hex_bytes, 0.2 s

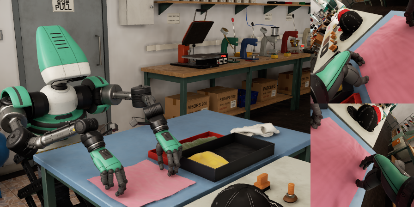R -141 538 1061, 0 100 0, 73 0 -68, 42, tips 15 18 124, 24 76 125, 6 75 125, -10 40 66, -22 39 60. L 35 538 1209, -1 100 -1, -57 0 82, 42, tips 15 -18 124, 23 -75 125, 6 -75 126, -10 -40 66, -21 -39 59. Base. Camera 555, 0 23 97, 100 1 0

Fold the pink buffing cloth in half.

8008018238008008008E58008008008008008008008008008008008008008008007FB8048268008008008F4800800800800800800800800800800800800800800800800800800
